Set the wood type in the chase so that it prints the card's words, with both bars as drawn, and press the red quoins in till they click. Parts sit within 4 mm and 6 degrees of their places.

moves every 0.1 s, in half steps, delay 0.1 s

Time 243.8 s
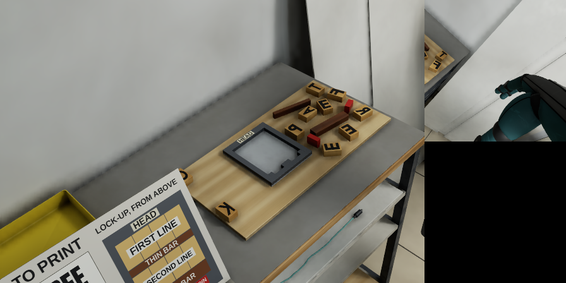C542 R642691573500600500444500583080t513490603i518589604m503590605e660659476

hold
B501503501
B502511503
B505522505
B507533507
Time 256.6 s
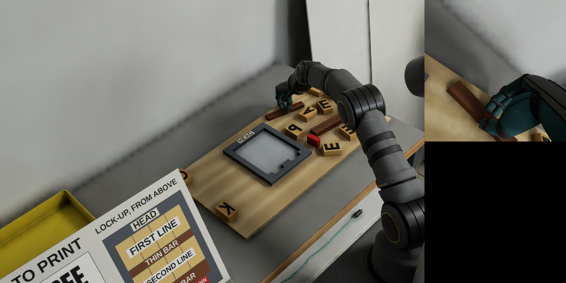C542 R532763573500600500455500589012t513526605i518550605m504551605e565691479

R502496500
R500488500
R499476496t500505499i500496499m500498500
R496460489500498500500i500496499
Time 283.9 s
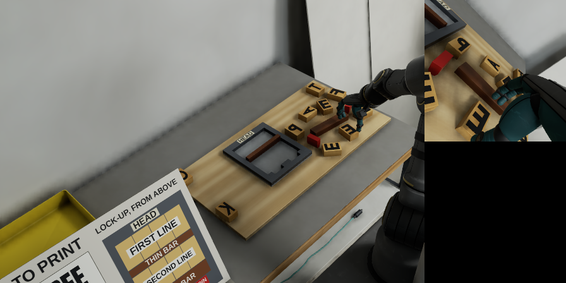C542 R576756542500600500448500585059t513503605i518575605m503575605e597667455

hold
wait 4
R498514500
R498526500
R498534500
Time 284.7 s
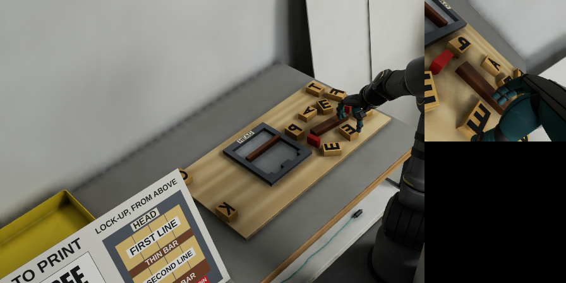C542 R575758541500600500448500585059t513503605i518575605m503575605e598667456

R498532502t500501500i500497500m500497500
R498524502t500504500i500495500m500495500
Rm500495500
R500504500i500495500m500495500
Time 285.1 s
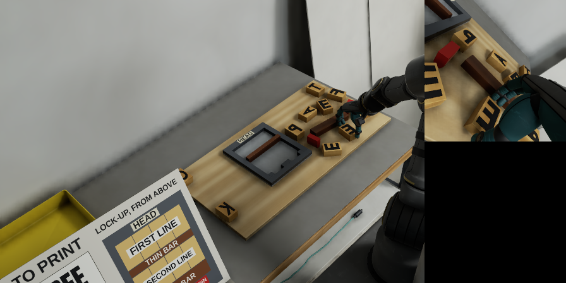C542 R575762542500600500448500585052t513506605i518571605m504571605e599669458

Rt500503500i500495500m500495500
Rt500504500i500495500m500495500
Rt500499500i500498500m500495500
Rt500504500i500498500m500499500
Rt500510499i500495499m500498499
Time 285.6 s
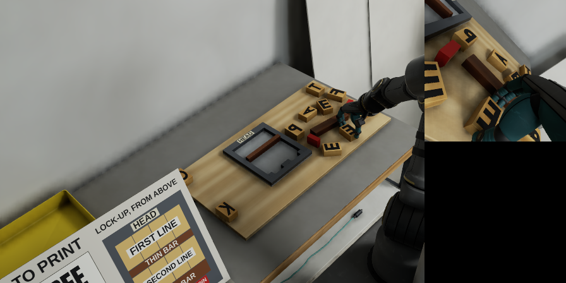C542 R575762541500600500448500585047t513507605i518567605m504566606e599669458

R500494500t501516499i500492499m500497499
R498484500t501514499
R496470499t501515499i500490499m500494499
R488460500
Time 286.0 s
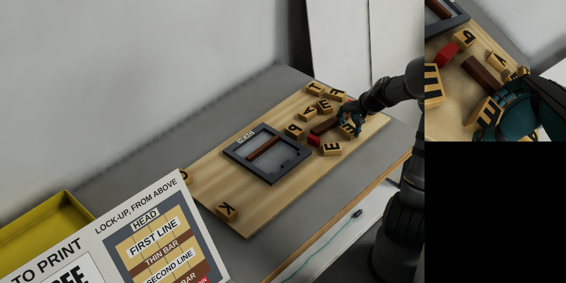C542 R575759541500600500448500585045t513508605i518566605m503567605e598668457

R466456497498498498500
R439460491496496497500
R403472484494492497500
R374484479494490497500
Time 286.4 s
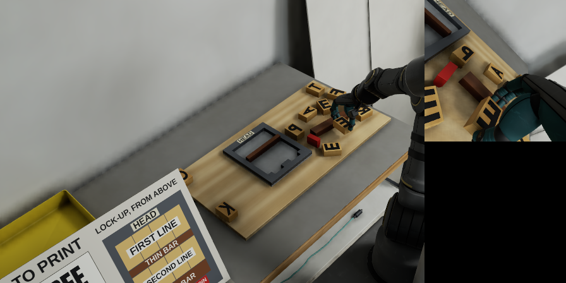C542 R566753540501600498446502584045t513508605i518566605m503566605e592665454

R352494476493490495500
R340496474493490495500
R336498474493488495500
R336500474493488495500
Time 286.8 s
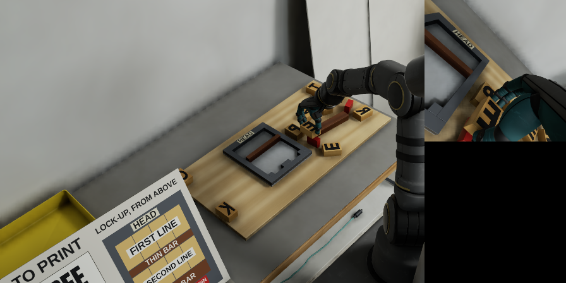C542 R535752534505600493440508579045t513508605i518566605m503566605e580665455

R338502474493488495500
R340504472493490495500
R354504474495490495500
R374504479497492495500
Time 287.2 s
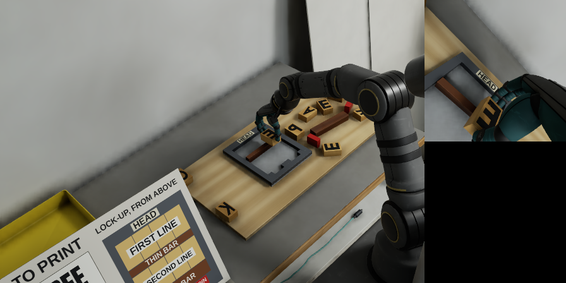C542 R511753530509599490436514575045t513508605i518566605m503566605e567670459

R407504484496494497500
R439504491498496500500
R470502496
R488500498
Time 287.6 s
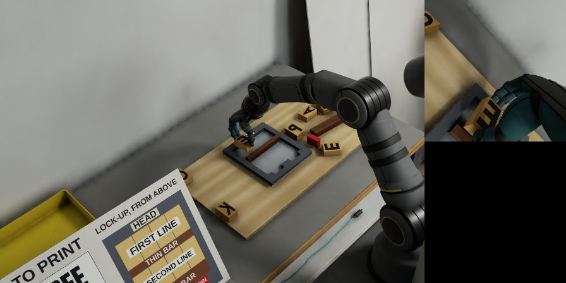C542 R497754528511599489434516573045t513508605i518566605m503566605e559674461

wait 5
R502498500
hold
hold
R502508502
